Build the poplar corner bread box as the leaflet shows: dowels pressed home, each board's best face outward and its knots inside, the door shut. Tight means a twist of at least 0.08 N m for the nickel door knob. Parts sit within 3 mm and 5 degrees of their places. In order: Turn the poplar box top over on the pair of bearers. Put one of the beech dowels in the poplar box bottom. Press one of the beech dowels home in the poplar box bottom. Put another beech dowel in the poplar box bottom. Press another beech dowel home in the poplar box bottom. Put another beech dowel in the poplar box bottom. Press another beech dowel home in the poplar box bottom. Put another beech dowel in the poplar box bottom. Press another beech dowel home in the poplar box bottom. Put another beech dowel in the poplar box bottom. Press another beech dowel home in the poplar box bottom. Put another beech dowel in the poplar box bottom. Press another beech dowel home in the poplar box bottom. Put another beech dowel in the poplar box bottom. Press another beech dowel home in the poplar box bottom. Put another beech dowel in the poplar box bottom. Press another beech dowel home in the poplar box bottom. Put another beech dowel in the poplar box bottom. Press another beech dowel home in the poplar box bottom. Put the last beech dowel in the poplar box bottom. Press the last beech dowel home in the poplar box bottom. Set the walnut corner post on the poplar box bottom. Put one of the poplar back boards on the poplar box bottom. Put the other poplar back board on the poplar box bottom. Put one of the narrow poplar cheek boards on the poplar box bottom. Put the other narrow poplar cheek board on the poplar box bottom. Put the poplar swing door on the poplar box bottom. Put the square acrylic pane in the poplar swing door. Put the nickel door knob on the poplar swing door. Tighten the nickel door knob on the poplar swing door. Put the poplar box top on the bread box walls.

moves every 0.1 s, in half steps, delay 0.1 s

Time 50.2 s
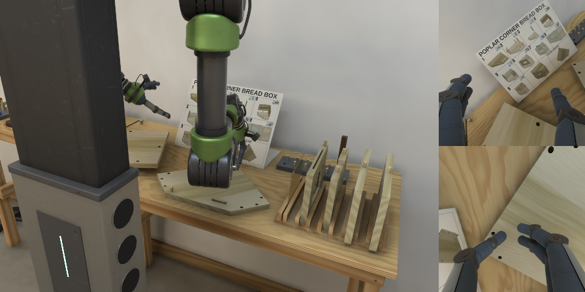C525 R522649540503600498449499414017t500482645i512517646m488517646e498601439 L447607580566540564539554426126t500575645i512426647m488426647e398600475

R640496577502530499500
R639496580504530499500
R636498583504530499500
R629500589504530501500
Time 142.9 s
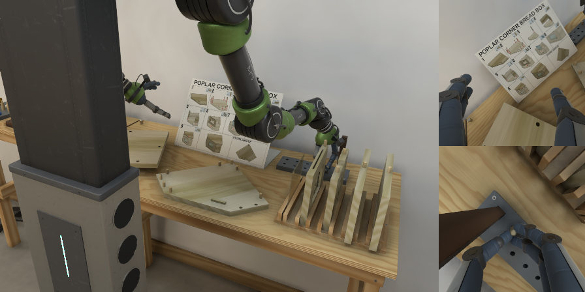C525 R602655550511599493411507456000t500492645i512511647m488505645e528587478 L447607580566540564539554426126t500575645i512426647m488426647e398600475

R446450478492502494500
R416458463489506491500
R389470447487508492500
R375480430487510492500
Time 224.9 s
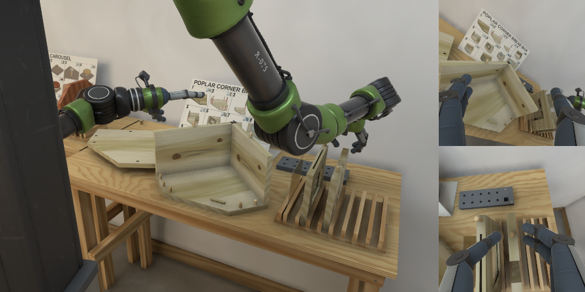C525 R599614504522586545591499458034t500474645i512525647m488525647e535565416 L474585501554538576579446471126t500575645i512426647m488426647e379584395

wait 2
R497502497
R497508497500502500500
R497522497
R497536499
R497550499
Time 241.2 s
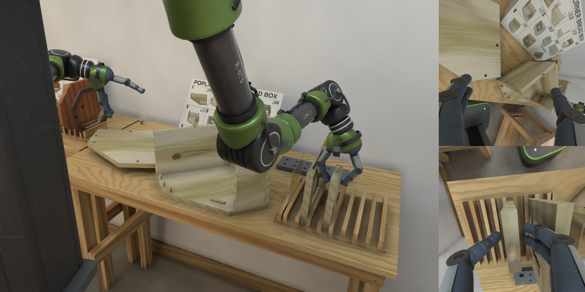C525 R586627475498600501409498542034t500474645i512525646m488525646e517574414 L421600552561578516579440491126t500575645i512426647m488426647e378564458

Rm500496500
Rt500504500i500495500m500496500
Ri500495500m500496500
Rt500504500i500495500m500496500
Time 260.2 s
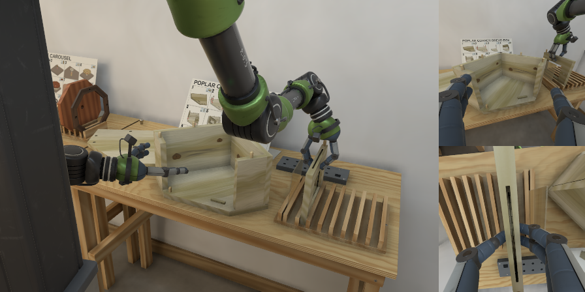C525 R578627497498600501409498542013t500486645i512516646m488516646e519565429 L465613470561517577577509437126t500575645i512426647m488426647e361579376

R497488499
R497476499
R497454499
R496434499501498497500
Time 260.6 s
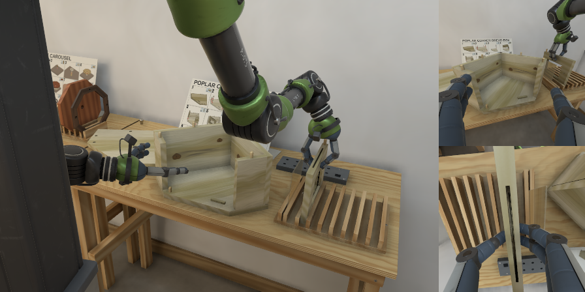C525 R578626497498600501409498542013t500486645i512516646m488516646e519565429 L465613470561517577577509437126t500575645i512426647m488426647e361579376

R492410501501494496500
R484394503502488493500
R473380509502480489500
R463374515504474488500
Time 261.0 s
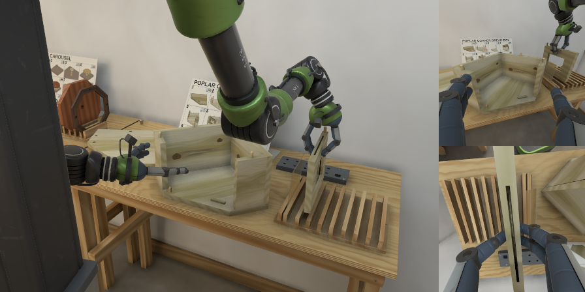C525 R577614498500600502408499540013t500486645i512516646m488517646e518566428 L465613470561517577577509437126t500575645i512426647m488426647e361579376

R448374520506466487500
R432378525505462490500
R415390531506456492500
R402404535505454496500
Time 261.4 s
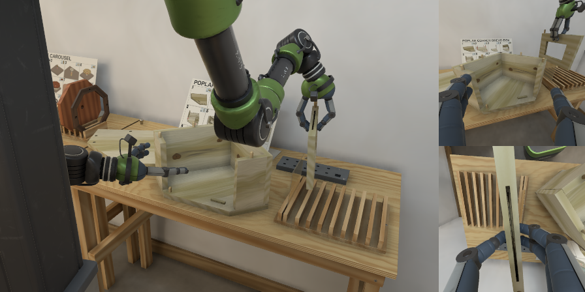C525 R570595501506600505403504524013t500486645i512516646m488517646e514567428 L465613470561517577577509437126t500575645i512426647m488426647e361579376

R389420540504450499500
R381432542504448501500
R373446543505448503500
R368456540506448504500
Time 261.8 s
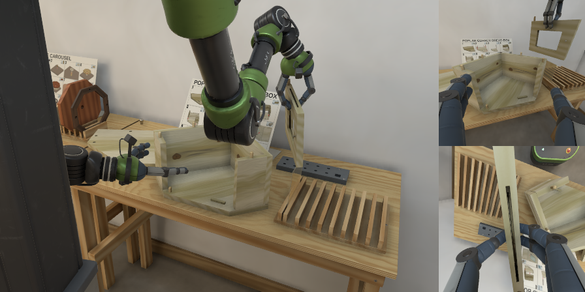C525 R552580508505599509400506495013t500486645i512516646m488517646e507568431 L465613470561517577577509437126t500575645i512426647m488426647e361579376

R365468537508450504500
R363476531508452504500
R362490523508454506500
R360504511507458508500
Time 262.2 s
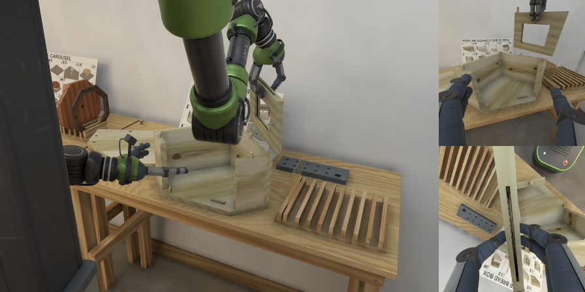C525 R534576514501599513404505471013t500486645i512516646m488517646e501569431 L465613470561517577577509437126t500575645i512426647m488426647e361579376

R363522495503462509500
R369536481499466511500
R380552464495468510500
R392564450490468508500
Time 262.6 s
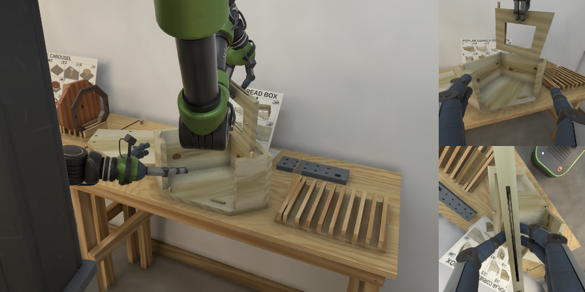C525 R512579515494599515413502451013t500486645i512516646m488517646e494572427 L465613470561517577577509437126t500575645i512426647m488426647e361579376

R409578436486464503500t500514494m500487495
R423588427484460497500
R437598424484452491500
R443602426487446487500
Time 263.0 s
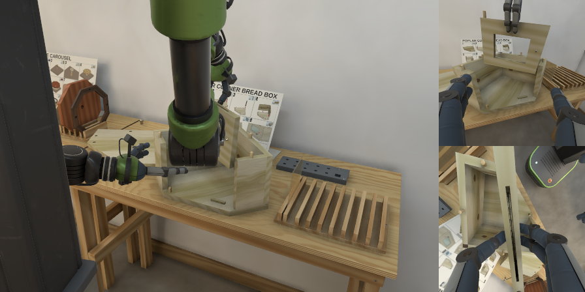C525 R495592505491599505425497434013t500486645i512516646m488517646e489578413 L465613470561517577577509437126t500575645i512426647m488426647e361579376

R449602435491444486500
R453596448496448489500
R462584462499458492500
R471570476501468496500
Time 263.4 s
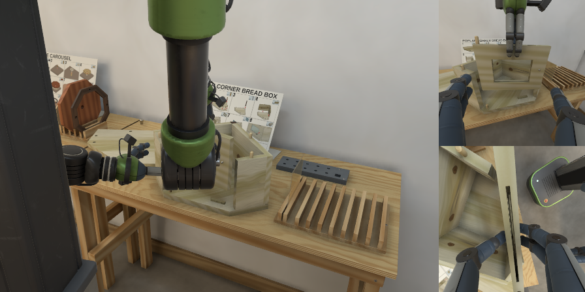C525 R488606497497600499445497417013t500486645i512516646m488516646e488581403 L465613470561517577577509437126t500575645i512426647m488426647e361579376

R482550485
R491534492
hold
hold
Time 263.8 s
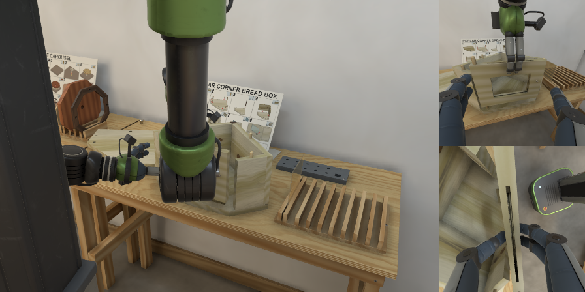C525 R484616494499600498457498410013t500486645i512516646m488516646e489583396 L465613470561517577577509437126t500575645i512426647m488426647e361579376

hold
hold
R499498498
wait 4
R501500497
hold
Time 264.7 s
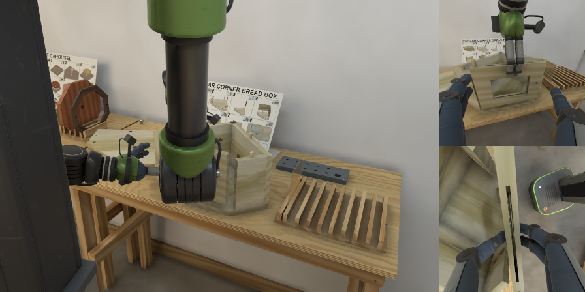C525 R484617494499600499457498410013t500486645i512516646m488516646e489583396 L465613470561517577577509437126t500575645i512426647m488426647e361579376

hold
hold
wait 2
R501500497498500501500
R504502499496500501500
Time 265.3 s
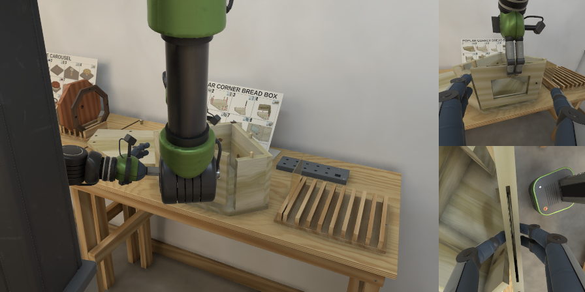C525 R484618494499600499457498410013t500486645i512516646m488516646e489583396 L465613470561517577577509437126t500575645i512426647m488426647e361579376

R505504503494498502500
R507504508
R509504514
R510504518497500499500
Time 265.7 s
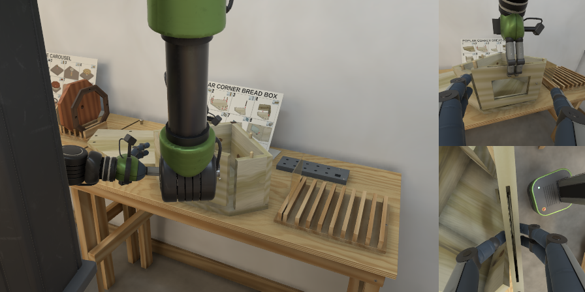C525 R485618494498600496457496410013t500486645i512516646m488516646e489583397 L465613470561517577577509437126t500575645i512426647m488426647e361579376

R511502520
R511500520
R508500516
hold
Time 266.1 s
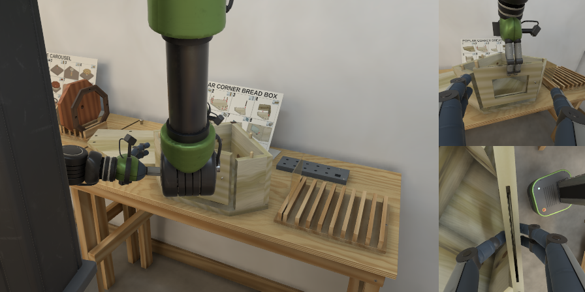C525 R487619498498600495457495410013t500486645i512516646m488516646e489582401 L465613470561517577577509437126t500575645i512426647m488426647e361579376

hold
hold
hold
hold
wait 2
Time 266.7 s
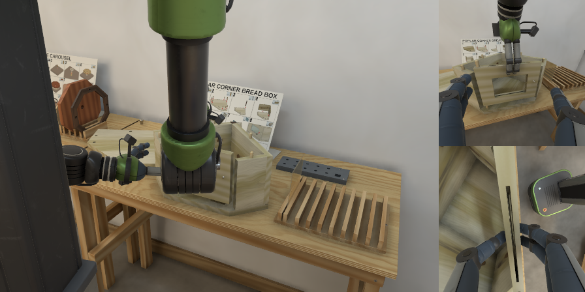C525 R487620499498600495457495410013t500486645i512516646m488516646e489582402 L465613470561517577577509437126t500575645i512426647m488426647e361579376

hold
R499500498
R499502498
R499506498
R499510498
R499516498
R499520498
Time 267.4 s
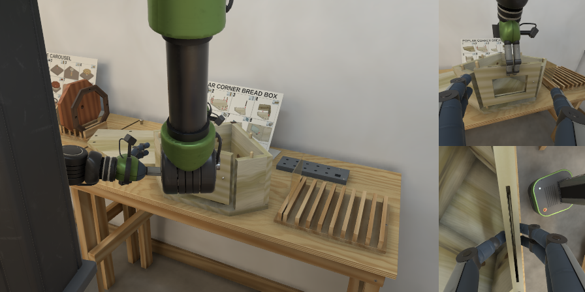C525 R487621499498600495457495410013t500486645i512516646m488516646e489582402 L465613470561517577577509437126t500575645i512426647m488426647e361579376

R499524498
R500520500500498500500t500513495i500486495m500486494
R502514499
R503508501500496500500
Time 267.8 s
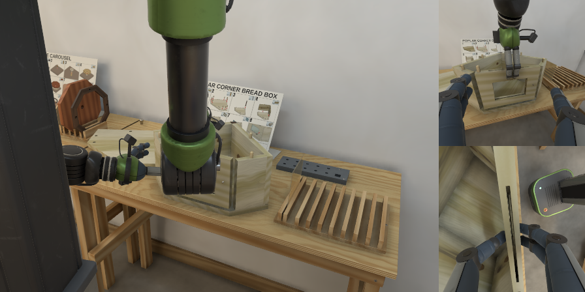C525 R487624499498600495457495410013t500486645i512516646m488516646e489582401 L465613470561517577577509437126t500575645i512426647m488426647e361579376

hold
hold
hold
hold
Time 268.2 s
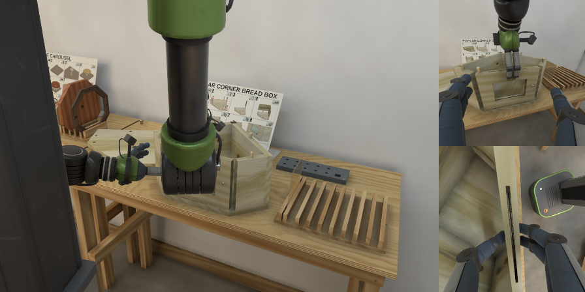C525 R487625500499600495459495409013t500485645i512516646m488516646e489582401 L465613470561517577577509437126t500575645i512426647m488426647e361579376

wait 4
Rt500507498i500493498m500493498
Rt500501500i500499500m500499500
Rt500499500i500501500m500501500
Rt500497500i500503500m500503500
Rt500496500i500504500m500504500
Rt500490500i500508500m500508500
hold
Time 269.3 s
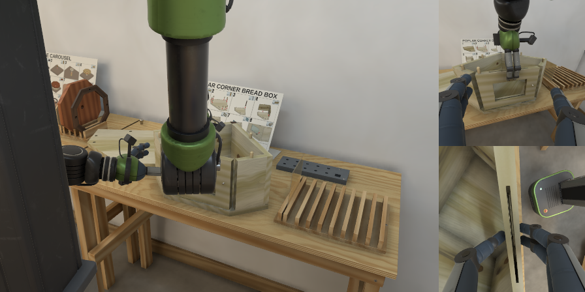C525 R487626499499600495459495409020t500482646i512519647m488519646e489582401 L465613470561517577577509437126t500575645i512426647m488426647e361579376

Rm500504500
hold
hold
L496492501499498496500
R499500498 L492482507492496490500
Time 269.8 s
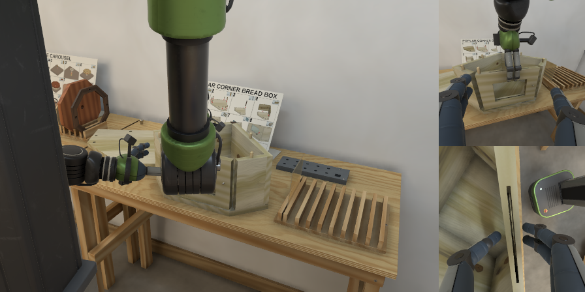C525 R487626499498600495459495409035t500473646i512526647m488525646e489582401 L465613470561517577577509437126t500575645i512426647m488426647e361579376

R499490498 L481458519481492475500
R499472498 L468432532467488458500
R504452499 L456408544456486443500
R510434499501504502500 L446392554447484431500
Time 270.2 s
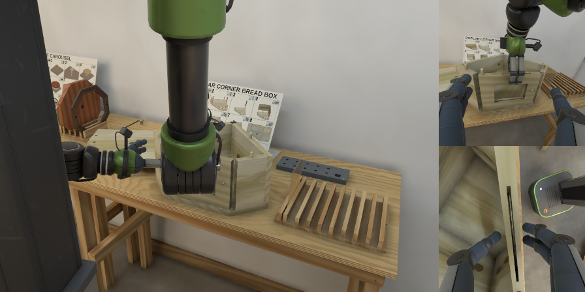C525 R487624499498600495459495409035t500473646i512526647m488525646e489582401 L463608472560518578579496439126t500575645i512426647m488426647e362579374

R528430501503514501500t500505500i500495500m500496501 L443388555448484427500
R550436504503530503500 L446394552453486429500
R580450507504548505500t500505500i500495500m500495500 L455414543461488441500
R611466509504564507500i500498500m500498500 L468436532473492456500
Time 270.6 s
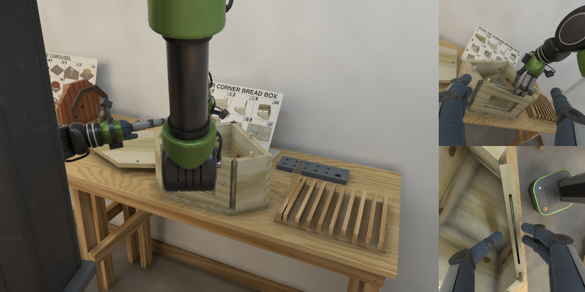C525 R492613500497600496451495413027t500477646i512522647m488522647e490581405 L453590482561517578572447456126t500575645i512426647m488426647e368579370

R635480512507576508500t500508497i500494498m500493498 L479460518482494472500
R647486512507584508500t500503500i500497500m500497500 L488476508
R653492510510588509500t500507497i500494498m500494498 L494490502
R655494509511588507500t500499502i500500501m500500501
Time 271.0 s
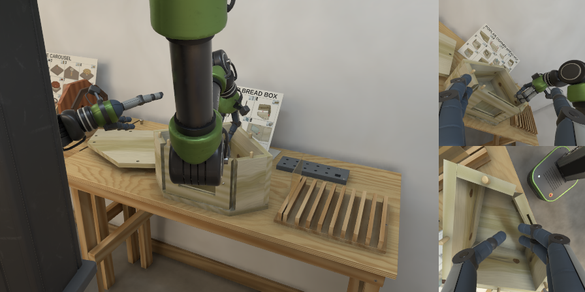C525 R509610502492600501424494435017t500483644i512518646m488517646e493580408 L450584485561516577564432464126t500575645i512426647m488426647e369579370

R654500505513588506500t500498501
R653504503515586506500
R652516500515586506500
R647530497516586503500
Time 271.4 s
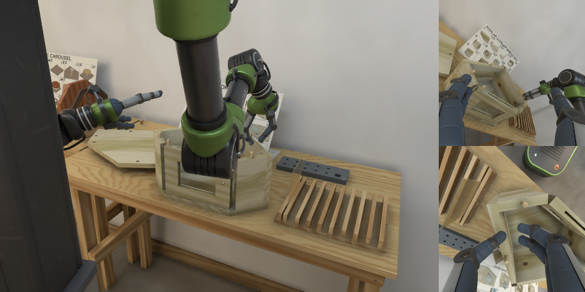C525 R533610504490599512403493477018t500482645i512518647m488517647e500578413 L450583485561516578564432464126t500575645i512426647m488426647e369579370

R635544493515580501500
R618550492515574499500
R592550490512560498500
R565540493510544499500
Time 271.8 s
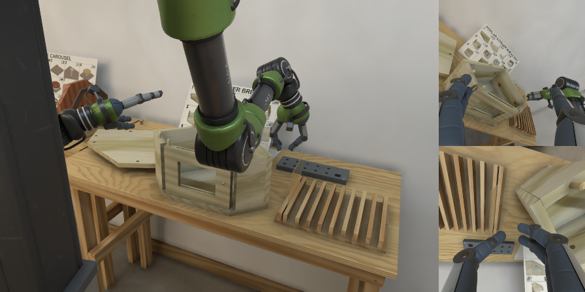C525 R555616503496597523402491520019t500481645i512518647m488517647e507576416 L450583485561516578564432464126t500575645i512426647m488426647e369579370

R538526494508528497500
R520514496504516499500
hold
hold
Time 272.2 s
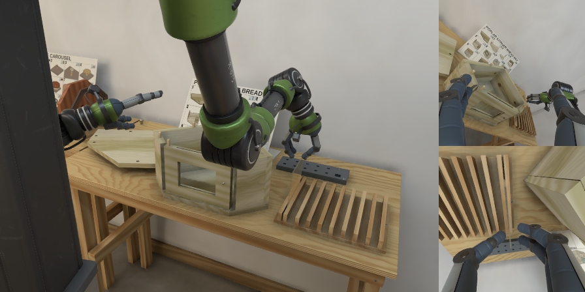C525 R564622503501596528408490539019t500481645i512518647m488517647e509575417 L450583485561516578564432464126t500575645i512426647m488426647e369579370

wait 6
R497498499
hold
hold
R497502497
R499508496
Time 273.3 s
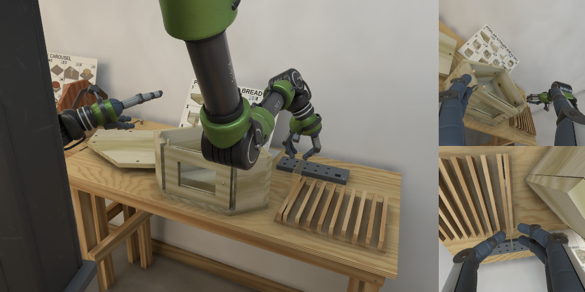C525 R564622503502596528409490540019t500481645i512518647m488517647e509575417 L450583485561516578564432464126t500575645i512426647m488426647e369579370

R499522496
R499534496
R499540496
R499536496
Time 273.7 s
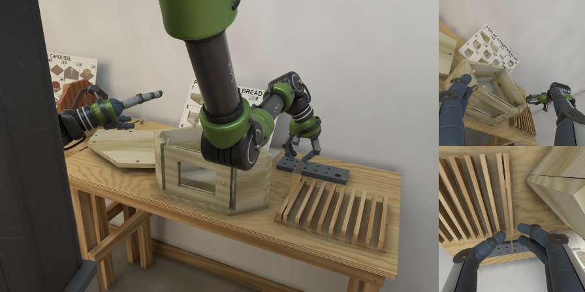C525 R564625503502596528409490540019t500481645i512518647m488517647e509575417 L450583485561516578564432464126t500575645i512426647m488426647e369579370

R499524498
hold
hold
Rt500504500i500495500m500495500
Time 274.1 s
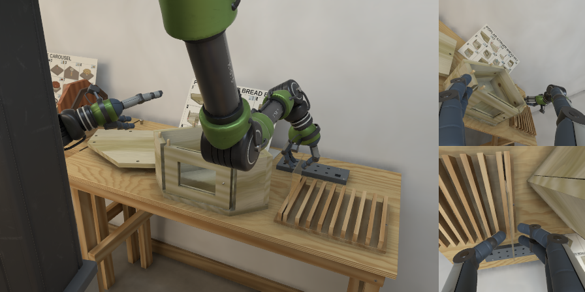C525 R564630502502596528409490540019t500481645i512518647m488517647e509575416 L450583485561516578564432464126t500575645i512426647m488426647e369579370

Rt500505500m500494500
Rt500505500i500494500m500494500
Rt500505500i500494500m500494500
Rt500505500i500494500m500494500
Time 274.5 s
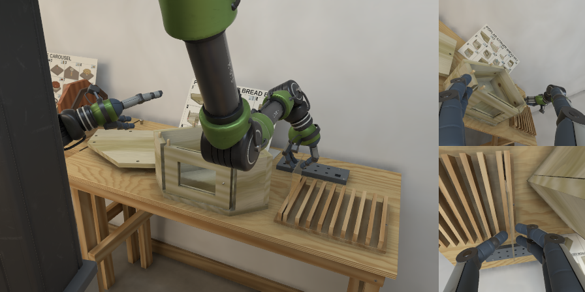C525 R564630502502596528409490540010t500486645i512513647m488513647e509575416 L450583485561516578564432464126t500575645i512426647m488426647e369579370

Rt500505500i500494500m500494500
Rt500505500i500494499m500495499
Rt500501499i500499499m500498499
Rt500506497i500495498m500494497
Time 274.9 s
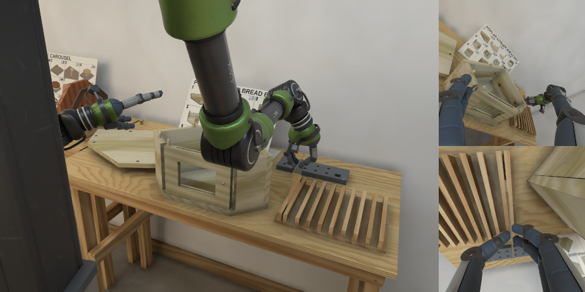C525 R564630502502596528409490540000t500490646i512507647m488507647e509575416 L450583485561516578564432464126t500575645i512426647m488426647e369579370

Rt500512493i500491495m500490495
Rt500516492i500488494m500487494
Rt500515493
Rt500514493i500489495
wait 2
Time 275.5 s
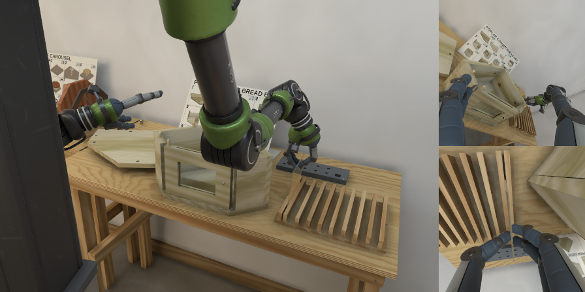C525 R564630502502596528409490540000t500492644i512506646m488506647e509575416 L450583485561516578564432464126t500575645i512426647m488426647e369579370

R499488496
R497476497
R497454497500498500500
R495434497500494500500
R487412498499486498500
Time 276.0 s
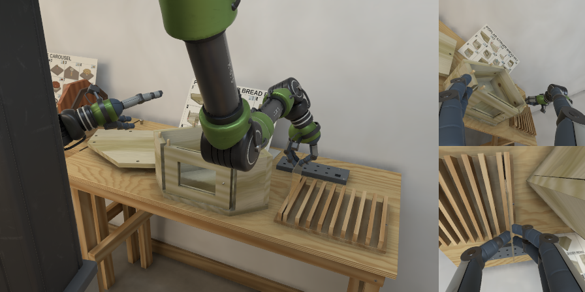C525 R564627502502596528409490539000t500492644i512506646m488506647e509575416 L450583485561516578564432464126t500575645i512426647m488426647e369579370

R476398498499476498500
R461386496499462498500
R448378496499450498500
R437372496499440496500
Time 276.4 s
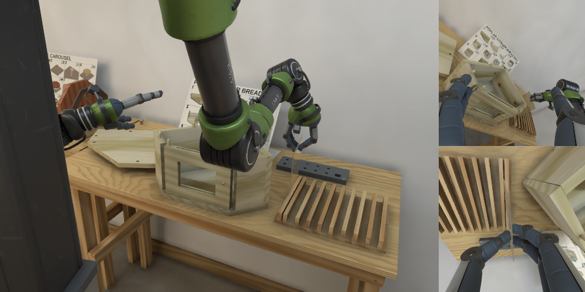C525 R561613502499596527405491529000t500492644i512506646m488506646e508575416 L450583485561516578564432464126t500575645i512426647m488426647e369579370

R431372496501434496500
R420378495501432496500
R410386496501430496500
R397400495499430498500
